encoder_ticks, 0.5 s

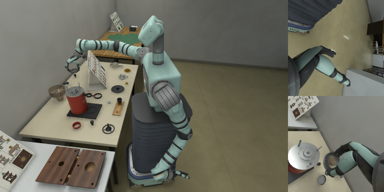R joints 67 69 -44 95 94 -84 56, 587 -292 1058, 0 1 -100, 99 14 0, 51, tips 12 5 104, 18 68 105, 3 68 105. L joints -28 2 18 82 35 -137 -18, -131 396 653, -89 45 7, 31 49 81, 81, tips 13 10 103, 18 -89 104, 3 -90 105. Torso joints 256. Base. Camera 262 782 1633, -16 -77 -62, -99 16 5
2815,2834,1552,3124,3114,1087,2684,51,12,5,104,18,68,105,3,68,105,1727,2069,2256,2976,2444,488,1839,81,13,10,103,18,-89,104,3,-90,105,256,0,0,2048

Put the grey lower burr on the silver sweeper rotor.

2793,2743,1530,3119,3050,1142,2619,36,14,20,103,18,58,104,4,63,104,1728,2070,2256,2976,2444,488,1839,81,13,10,103,18,-89,104,3,-90,105,256,0,0,2048
